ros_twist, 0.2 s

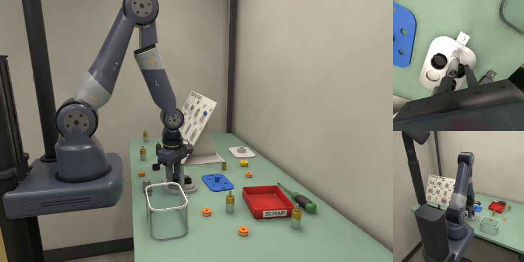R 343 25 854, 0 1 -100, -70 -72 -1, 31. Base. Camera 213 -858 1276, 23 94 -27, 97 -23 0

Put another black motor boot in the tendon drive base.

twist: {linear: {x: 0.002, y: 0.001, z: -0.001}, angular: {x: 0.00, y: 0.00, z: 0.00}}
gripper: {position: 0.046}
cmd_vel: {linear: {x: 0.000, y: 0.000}, angular: {z: 0.00}}
